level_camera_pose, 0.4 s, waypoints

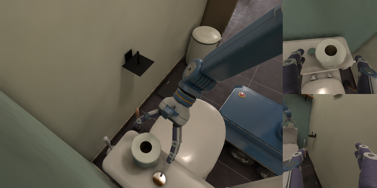R 613 385 1107, -96 6 -28, -28 -31 91, 126, tips 0 -75 146, 12 74 147, -12 74 147. L 29 498 171, -52 69 -50, -69 0 73, 126, tips 0 75 145, 12 -74 147, -12 -74 147. Camera 1287, -1 82 57, 100 2 0
R653596527404506472472469591126t500500500i500500500m500500500 L507624293448569450431500573126t500500500i500500500m500500500

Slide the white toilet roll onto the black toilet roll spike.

R653596527404505472472469591126 L502636288447569451432500573126
